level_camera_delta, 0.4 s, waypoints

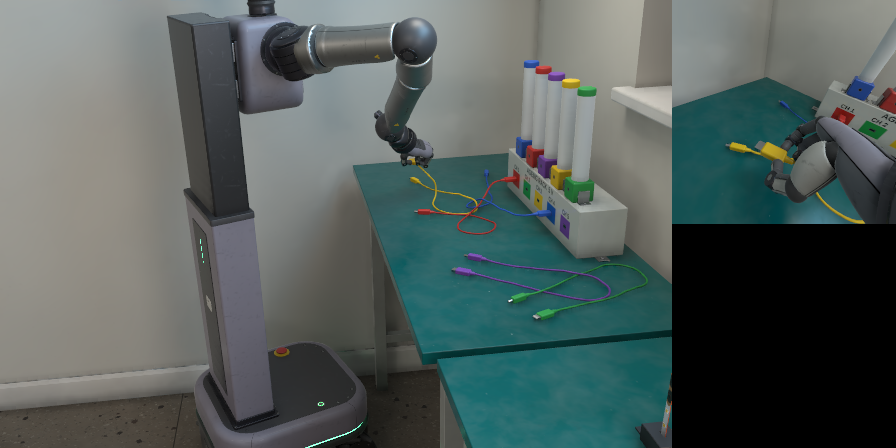R 174 574 1774, -13 83 55, 98 0 22, 6, tips 14 25 90, 15 51 92, 6 37 56, -8 35 49. Base. Camera 653, -2 38 92, 100 5 0

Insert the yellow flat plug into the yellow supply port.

R560490430498565500494t501506498i501493497m500500497r500501498 B500500500
